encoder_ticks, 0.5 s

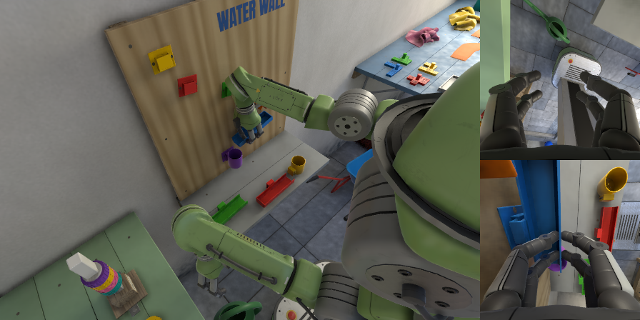R joints -20 21 50 26 129 118 -22, 606 -57 912, 7 -17 -98, -100 -2 -7, 0, tips 19 -7 146, 18 9 146, -18 8 147, -18 -7 147. L joints 25 -40 62 80 120 147 -156, 307 304 847, -16 -8 -98, 33 -94 2, 60, tips 19 38 146, 18 -38 146, -18 -38 146, -18 38 147. Torso joints 750. Base. Camera 101 379 1559, 52 -39 -76, -65 -76 -5
1821,2287,2617,2343,3518,3394,1795,0,19,-7,146,18,9,146,-18,8,147,-18,-7,147,2335,1592,2756,2959,3419,3726,277,60,19,38,146,18,-38,146,-18,-38,146,-18,38,147,750,0,0,2048

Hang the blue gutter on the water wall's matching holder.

1819,2285,2637,2336,3506,3419,1780,14,19,-15,146,18,15,146,-18,15,146,-18,-15,146,2335,1591,2756,2960,3419,3726,277,60,19,38,146,18,-38,146,-18,-38,146,-18,37,147,750,0,0,2048
